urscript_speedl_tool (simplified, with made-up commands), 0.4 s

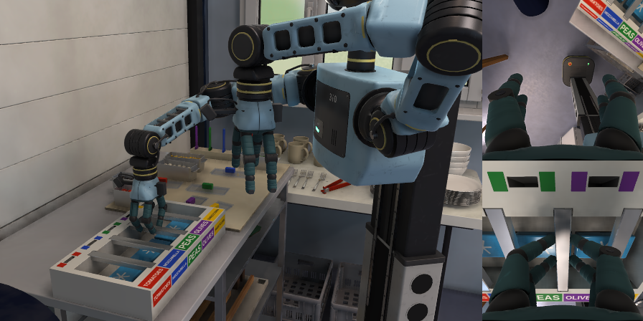R -232 541 1086, 2 100 -1, 32 0 95, 18, tips 18 -17 131, 19 18 130, -19 17 131, -19 -17 130. L 24 281 779, 0 100 0, -19 0 98, 112, tips 19 66 131, 19 -66 131, -19 -66 131, -19 66 131. Base. Camera 619, 0 32 95, 100 -1 0

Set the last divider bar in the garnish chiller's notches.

right: speedl(in_tool([-0.006, 0.044, -0.060, 0.00, 0.00, 0.00]), a=5)
right: rq_move(198)
right: set_thumb([0.000, -0.020, 0.000])
right: set_index([0.000, 0.019, -0.001])
right: set_middle([0.000, 0.020, -0.001])
right: set_ring([0.000, -0.020, -0.001])
left: speedl(in_tool([0.000, 0.000, 0.000, 0.00, 0.00, 0.00]), a=5)
left: rq_move(0)
left: set_thumb([0.000, 0.000, 0.000])
left: set_index([0.000, 0.000, 0.000])
left: set_middle([0.000, 0.000, 0.000])
left: set_ring([0.000, 0.000, 0.000])
set_base([0.000, 0.000, 0.000])
